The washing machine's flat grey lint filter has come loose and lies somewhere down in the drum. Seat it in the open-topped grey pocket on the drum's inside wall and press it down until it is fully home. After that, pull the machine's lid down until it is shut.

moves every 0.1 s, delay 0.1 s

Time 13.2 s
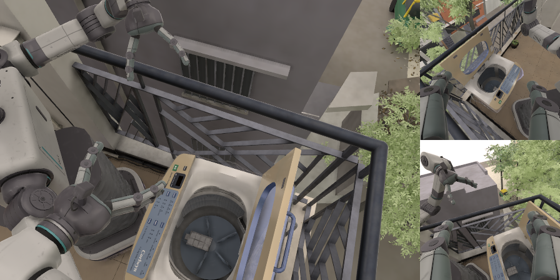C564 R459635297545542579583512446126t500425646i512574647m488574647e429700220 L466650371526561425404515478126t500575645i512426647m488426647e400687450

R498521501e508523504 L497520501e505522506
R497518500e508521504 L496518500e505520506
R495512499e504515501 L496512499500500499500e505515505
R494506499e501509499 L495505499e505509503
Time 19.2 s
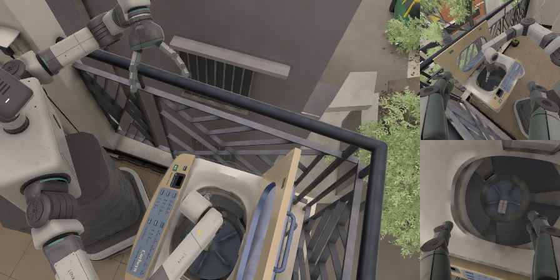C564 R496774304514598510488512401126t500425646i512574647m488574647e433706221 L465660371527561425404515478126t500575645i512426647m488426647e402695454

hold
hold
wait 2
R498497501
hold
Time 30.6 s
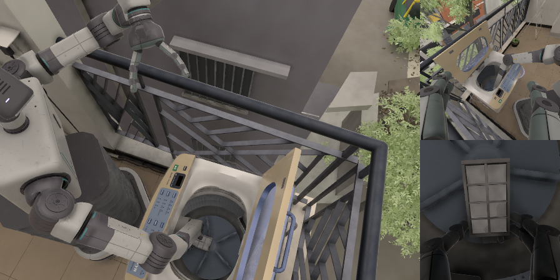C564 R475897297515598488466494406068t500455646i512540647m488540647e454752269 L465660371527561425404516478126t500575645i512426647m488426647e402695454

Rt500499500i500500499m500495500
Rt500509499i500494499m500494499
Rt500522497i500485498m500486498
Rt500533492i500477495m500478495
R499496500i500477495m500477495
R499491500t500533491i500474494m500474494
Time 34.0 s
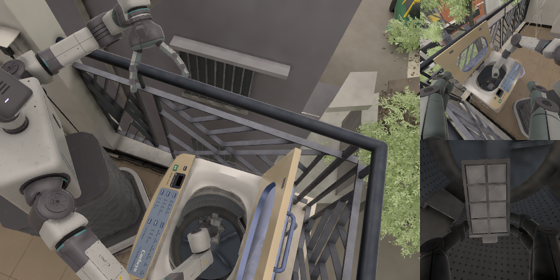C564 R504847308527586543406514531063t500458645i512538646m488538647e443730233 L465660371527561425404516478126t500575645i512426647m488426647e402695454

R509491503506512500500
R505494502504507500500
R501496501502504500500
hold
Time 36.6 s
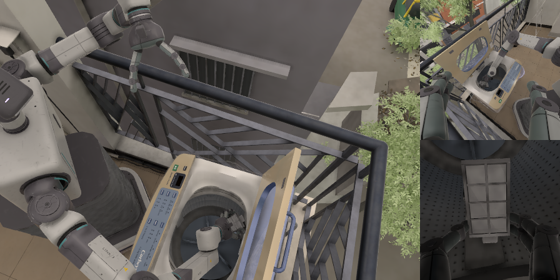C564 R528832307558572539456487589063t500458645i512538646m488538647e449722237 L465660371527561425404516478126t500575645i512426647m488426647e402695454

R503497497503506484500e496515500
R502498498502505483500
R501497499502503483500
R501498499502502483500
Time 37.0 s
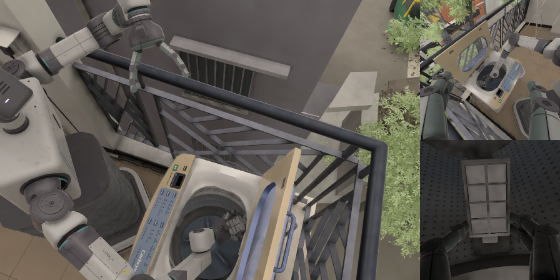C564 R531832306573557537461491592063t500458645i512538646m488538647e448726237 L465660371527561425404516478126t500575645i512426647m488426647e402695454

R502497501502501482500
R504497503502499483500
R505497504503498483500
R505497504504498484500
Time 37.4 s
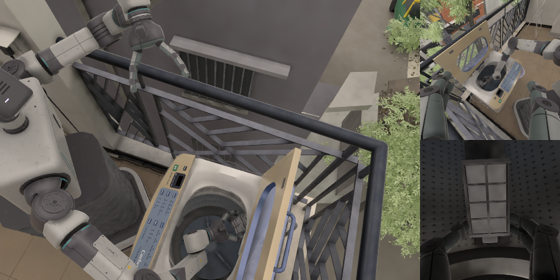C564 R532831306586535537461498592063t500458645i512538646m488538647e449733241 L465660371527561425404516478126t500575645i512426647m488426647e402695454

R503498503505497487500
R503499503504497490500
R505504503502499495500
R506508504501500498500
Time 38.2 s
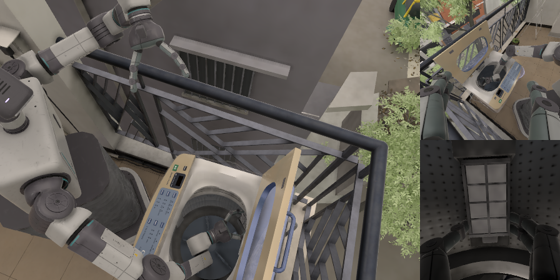C564 R537833308589513543457500590063t500458645i512538646m488538647e451743250 L465660371527561425404515478126t500575645i512426647m488426647e402695454

hold
hold
hold
hold
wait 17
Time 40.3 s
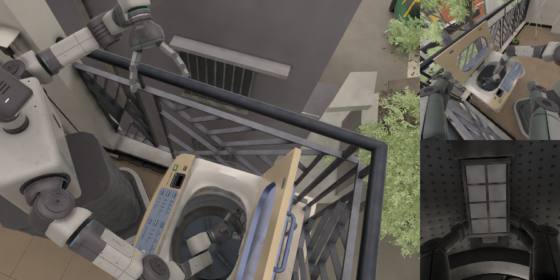C564 R537833308589513543457501590063t500458645i512538646m488538647e451743250 L465660371527561425404516478126t500575645i512426647m488426647e402695454

hold
hold
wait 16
R499498501501500499500
R500498501501499498500
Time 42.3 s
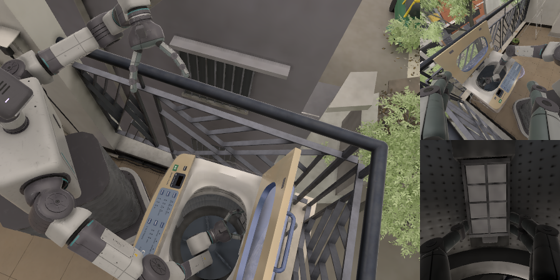C564 R537833308589513543457500590063t500458645i512538646m488538647e451744251 L465660371527561425404516478126t500575645i512426647m488426647e402695454

R500502501500499498500e503505510
R499506500e503507511
R499512501499500501500
R499520500498500504500
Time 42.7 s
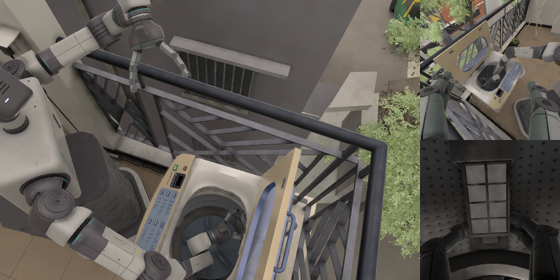C564 R537837308589512544456501590063t500458645i512538646m488538647e451746254 L465660371527561425404516478126t500575645i512426647m488426647e402695454

R499521500498500506500
R499518500497501506500
R498516500
R498514500
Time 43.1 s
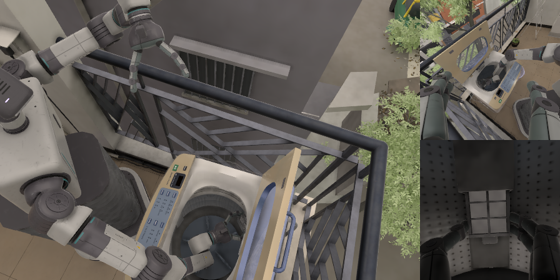C564 R537846308588520543456501590063t500458645i512538646m488538646e451750258 L465660371527561425404516478126t500575645i512426647m488426647e402695454

R498511500
R498507500
R499503500
hold
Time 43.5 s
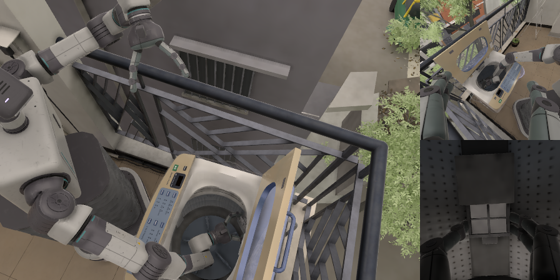C564 R537849308588519543456501590063t500458645i512538646m488538646e450754261 L464660371527561425404516478126t500575645i512426647m488426647e402695454

hold
hold
hold
R497502500
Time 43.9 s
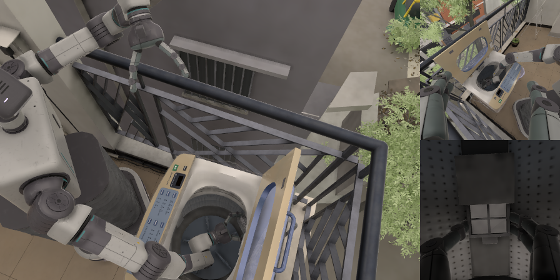C564 R537849308588519543457501590063t500458645i512538646m488538646e450754261 L464660371527561425404516478126t500575645i512426647m488426647e402695453

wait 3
R497501501t500518498i500485498m500485498
R497499501500500500500t500502500i500499500m500498500
Rt500499500i500501500m500501500
R498499500t500499500i500502500m500502500
R498497499499500503500t500499500i500502500m500502500
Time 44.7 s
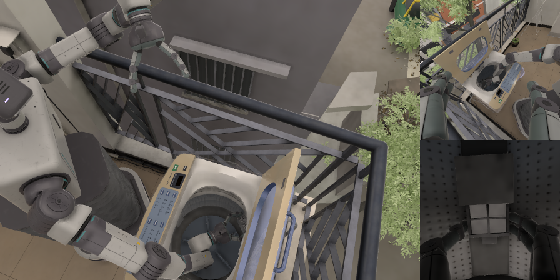C564 R537850308588519543456500590068t500455645i512540646m488540647e450754261 L465660371527561425404515478126t500575645i512426647m488426647e402695453

R498493499497500505500t500499500i500503500m500502500
R498488499496500507500t500494500i500507500m500508500
R496483499495500510500t500495500m500507500
R496471499494500512500t500498500e505461473
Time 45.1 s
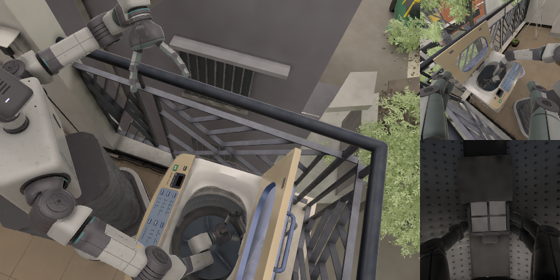C564 R536847308586528541457501590076t500451645i512545646m488545647e452745254 L465660371527561425404516478126t500575645i512426647m488426647e402695454

R495461498493500514500
R493458497495501512500
R491458496497503510500
R491465494499507508500
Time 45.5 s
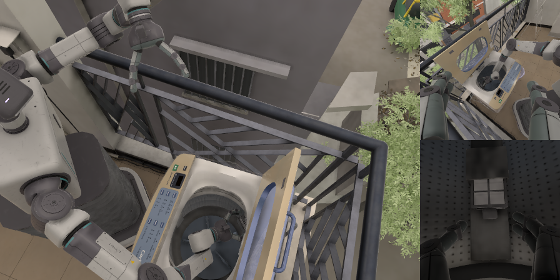C564 R534832306580548536458500591080t500451645i512547646m488548647e449728239 L465660371527561425404516478126t500575645i512426647m488426647e402695454

R491474493500509506500
R491481491500511505500
R491484490500512506500
R491485490499513507500
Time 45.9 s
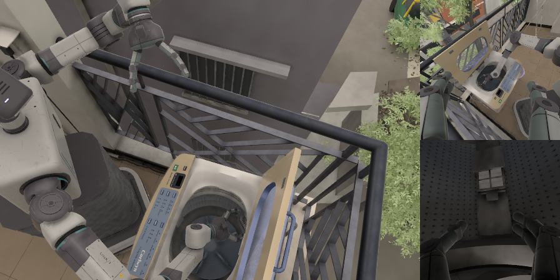C564 R530822302579556525472497596080t500451645i512547646m488548647e444722232 L465660371527561425404515478126t500575645i512426647m488426647e402695454

R491485491498513508500
R491485492498513509500
R492484493498513509500
R493482495498513510500
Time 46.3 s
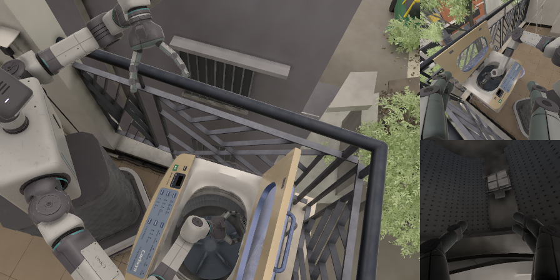C564 R527817299575565510489496599080t500451645i512547646m488548647e443719230 L465660371527561425404516478126t500575645i512426647m488426647e402695454

R493480496498512511500
R491478498497511512500
R490475500496511513500
R488472502496510515500
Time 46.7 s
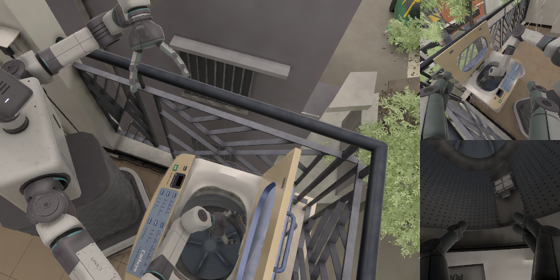C564 R523809296564577496507500600080t500451645i512547646m488548647e442715229 L465660371527561425404515478126t500575645i512426647m488426647e402695454

R486470503496508516500
R484469502496506516500
R483466502497505516500
R484470502498504514500
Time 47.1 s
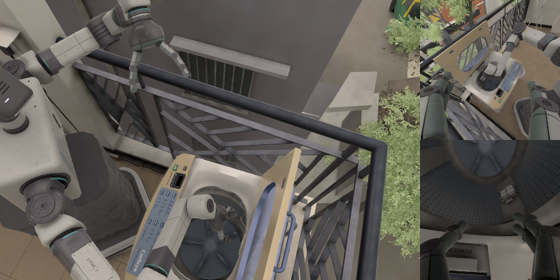C564 R517797297543589485518508598080t500451645i512547646m488548647e443711229 L465660371527561425404515478126t500575645i512426647m488426647e402695454

R486475502498502512500
R492484501499501507500
R497493501
hold
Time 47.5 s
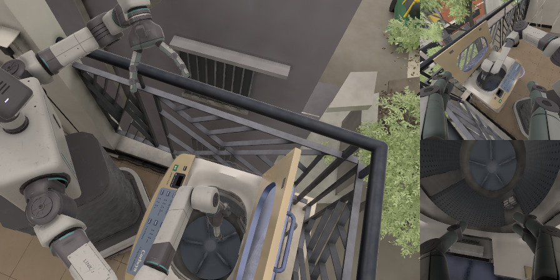C564 R511788297527595482519514597080t500451645i512547646m488548647e443709230 L465660371527561425404516478126t500575645i512426647m488426647e402695454

hold
hold
hold
hold
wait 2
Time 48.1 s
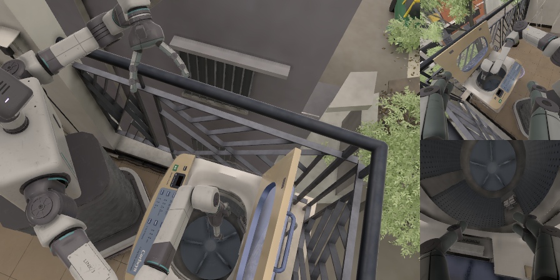C564 R511788297527595481520514597080t500451645i512547646m488548647e444709230 L465660371527561425404516478126t500575645i512426647m488426647e402695454

R499496500 L498496500
R499491500e501497502 L497492500e498493499
R498485500e500493502 L496486500500500499500e495486499
R498480500e499489502 L495480500e493480497
R498478500e499485503 L496478500e493477496
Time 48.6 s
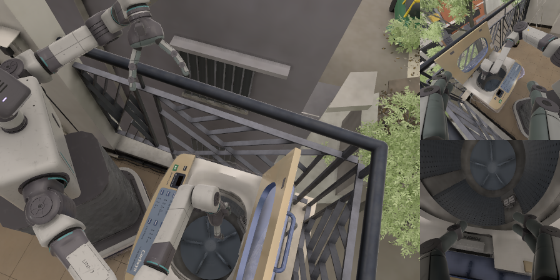C564 R511784297527595481520514597080t500451645i512547646m488548647e443707229 L464657371527561425404516478126t500575645i512426647m488426647e401692453

R499474500e499483503 L497475500e493473495
R499471501e499483502 L499472501500500500500e494471493
R499476501e499484503 L500476501e495475494
R499478501e499484503 L499479501e495477495
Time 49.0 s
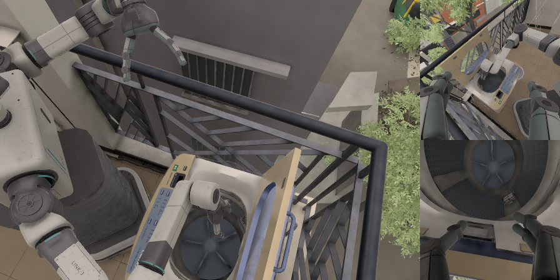C564 R511773297527595481520513597080t500451645i512547646m488548647e441700230 L463645370527561425404516478126t500575645i512426647m488426647e398680452

R499477501e499483503 L498478501e495476495
R499475500e499482503 L498476501e495475495
R498477500e499482502 L498477501e495476495
R499480500e499484503 L498480501e496479496
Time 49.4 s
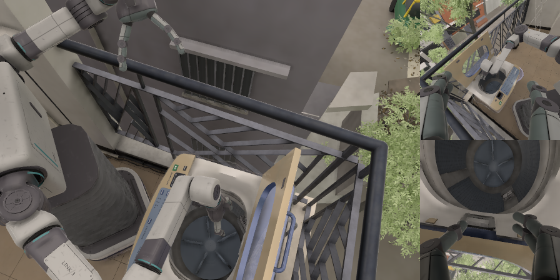C564 R511762297527595481520514597080t500451645i512547646m488548647e440690230 L464635370527561425404516478126t500575645i512426647m488426647e394666449

R499479501e500484503 L499480501e496479496
R499479501e499484503 L500479501e497478496
R499479500e499484503 L499480501e497479496
R499477500e499482502 L498477501e497476496
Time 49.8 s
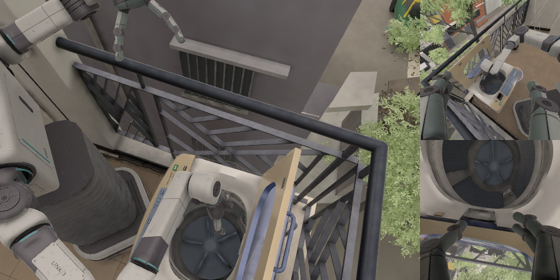C564 R511755297527595481520514597080t500451645i512547646m488548647e439685231 L464627370527561425404516478126t500575645i512426647m488426647e393659449

R498478500e500484503 L498479501e497478497
R498480501e500486503 L498481501e498480497
R499481501e500486503 L499481501e498480497
R499481501e500486503 L499482501e499481497
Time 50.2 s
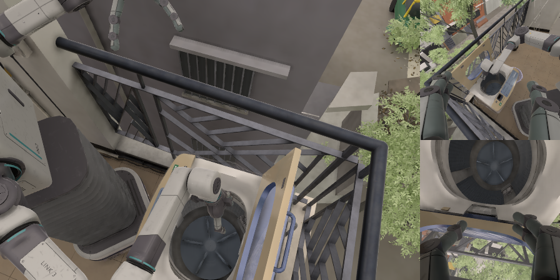C564 R511746297527595481520514597080t500451645i512547646m488548647e438677231 L464618370527561425404516478126t500575645i512426647m488426647e391650448

R498481500e499486503 L499481501e499480497
R499478500500500500500e499485503 L498478501e498477497
R498479500e500486503 L498479501e499478498
R498482501e500488503 L498482501e499481499
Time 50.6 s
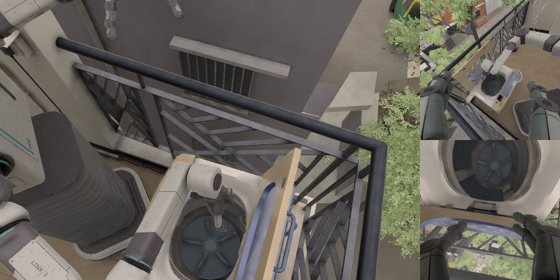C564 R511737297526595481520514597080t500451645i512547646m488548647e438671232 L464610370527561425404516478126t500575645i512426647m488426647e390640447

R499485501e500490504 L499486501e499484500
R499491501e500496503 L499492501500500501500e500490500
Re500504503
L498500501500500500500
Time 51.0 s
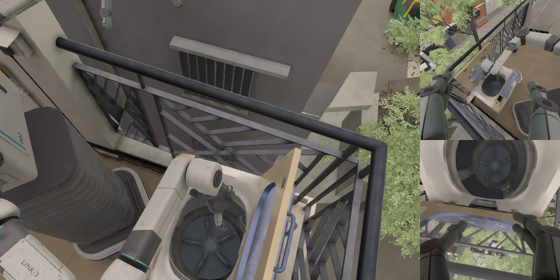C564 R511732297526595481520514597080t500451645i512547646m488548647e437666232 L465604371527561425404516478126t500575645i512426647m488426647e390633447

hold
hold
hold
hold
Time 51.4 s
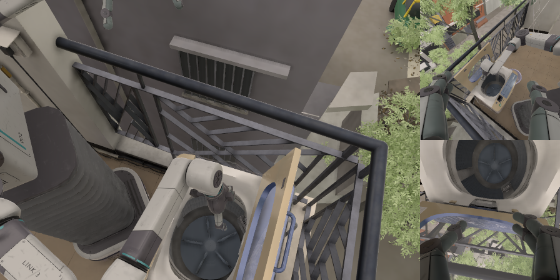C564 R511732297526595481519514597080t500451645i512547646m488548647e437667232 L465604371527561425404516478126t500575645i512426647m488426647e390634447

R501495498500500501500
R509488492501502502500
R518477484503504503500
R525466477506505506500e502495501
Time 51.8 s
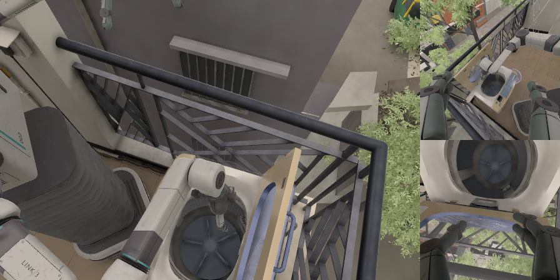C564 R514729295524595482521513597080t500451645i512547646m488548647e437666232 L465604371527561425404516478126t500575645i512426647m488426647e390634447

R529455471510504508500e503494502
R527447468515503509500e504492502
R523442469520502508500e503490501
R518438470524500507500e503492502
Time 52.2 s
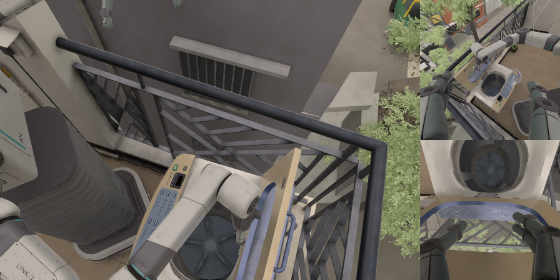C564 R525713284513599495525501597080t500451645i512547646m488548647e438663232 L465604371527561425404516478126t500575645i512426647m488426647e390634447

R511439474526497504500e503490501
R506441478527495502500e502490501
R502448482525494499500e503494502
R499458486522494498500
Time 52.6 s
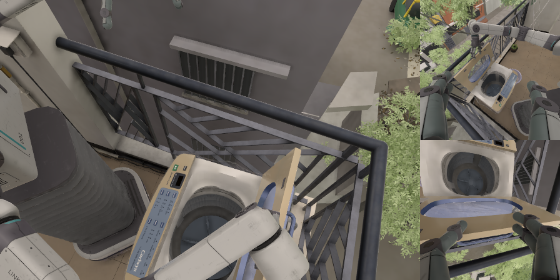C564 R532686273505594534523466591080t500451645i512547646m488548647e438659231 L465604370527561425404516478126t500575645i512426647m488426647e390634447

R498471491515496498500
R498483496508498498500
hold
hold
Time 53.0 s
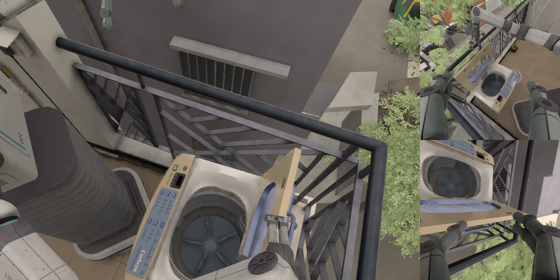C564 R532673269505582557516443581080t500451645i512547646m488548647e438657231 L465604370527561425404516478126t500575645i512426647m488426647e390634447

hold
hold
hold
R497498501
hold
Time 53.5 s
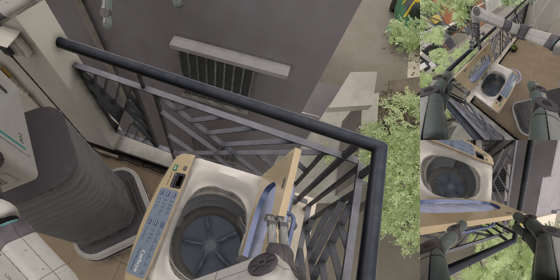C564 R532673269505582556516444581080t500451645i512547646m488548647e438657231 L465604371527561425404516478126t500575645i512426647m488426647e390634447

hold
hold
hold
hold
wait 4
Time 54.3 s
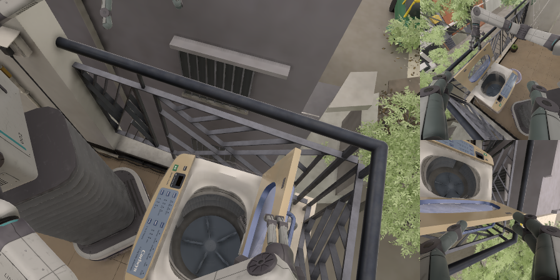C564 R532673269505582556516444581080t500451645i512547646m488548647e438657231 L465604371527561425404516478126t500575645i512426647m488426647e390634447

hold
hold
hold
hold
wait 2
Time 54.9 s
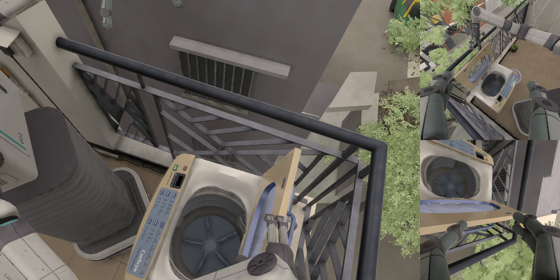C564 R532673269505582556516444581080t500451645i512547646m488548647e438657231 L465604371527561425404516478126t500575645i512426647m488426647e390634447

hold
hold
hold
hold
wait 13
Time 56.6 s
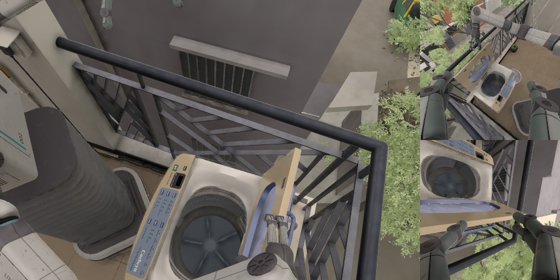C564 R532673269505582556516444581080t500451645i512547646m488548647e438657231 L465604371527561425404516478126t500575645i512426647m488426647e390634447

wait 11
R506504499501499498500
R515511498502498497500
R522520501503498496500
R525526504504499494500
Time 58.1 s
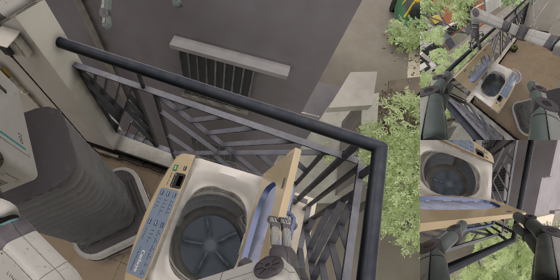C564 R537677268506581558513441580080t500451645i512547646m488548647e441658236 L464604371527561425404516478126t500575645i512426647m488426647e390634447

R521527506503499495500
R514522508501500497500
R507520515500500498500
R502518520
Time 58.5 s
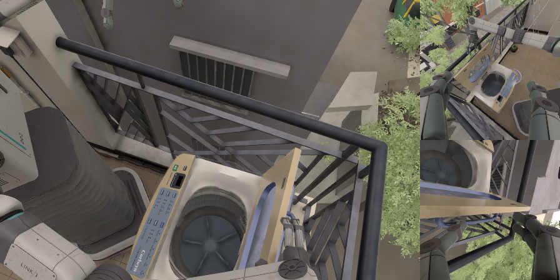C564 R546689271509578562508438578080t500451645i512547646m488548647e445662242 L465604371527561425404516478126t500575645i512426647m488426647e390634447

R500516520
R500513517
R500509512
R499506509
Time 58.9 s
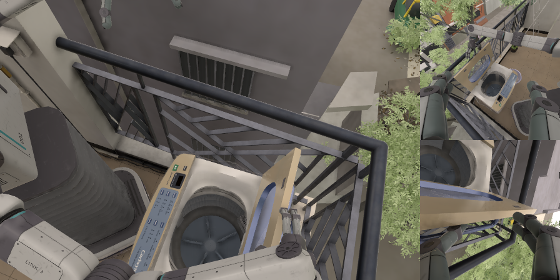C564 R547696279510578561508438578080t500451645i512547646m488548647e445665243 L464604371527561425404516478126t500575645i512426647m488426647e390634447

R495501506499503500500
R490496506497505502500
R483494508495507503500
R477495512494509504500
